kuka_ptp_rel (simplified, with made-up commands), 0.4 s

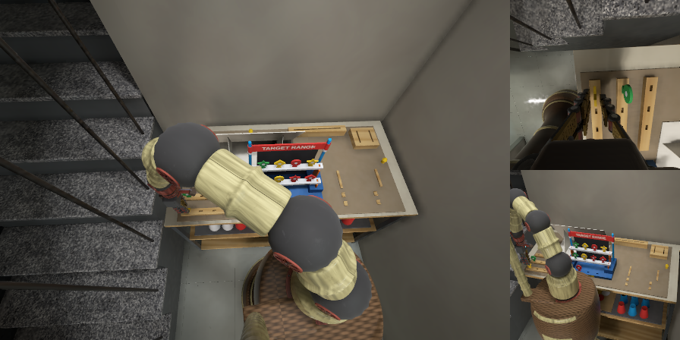R joints -49 33 38 80 0 29 -35, 413 448 92, 0 0 -100, 100 -10 0, 20. Torso joints 322. Base. Camera 41 189 1035, 48 -7 -88, -14 -99 1

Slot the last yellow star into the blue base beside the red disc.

PTP_REL {A1 -0.08, A2 2.23, A3 0.66, A4 -1.21, A5 -0.31, A6 -2.11, A7 0.36}
GRIP(0.0)
